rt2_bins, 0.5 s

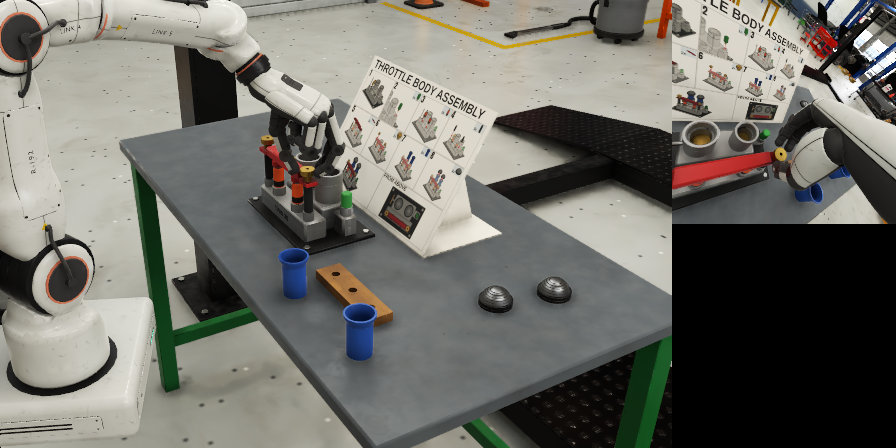R 479 289 166, 3 -2 -100, 97 -26 3, 27, tips 18 43 175, 34 90 177, 8 92 177, -14 61 79, -32 60 72. Base. Camera 401 -1045 764, 9 87 -48, 99 -10 0

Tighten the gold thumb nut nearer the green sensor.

0 128 126 128 129 129 222 196 130 126 129 128 130 129 129 129 128 128 126 135 129 124 136 128 128 128
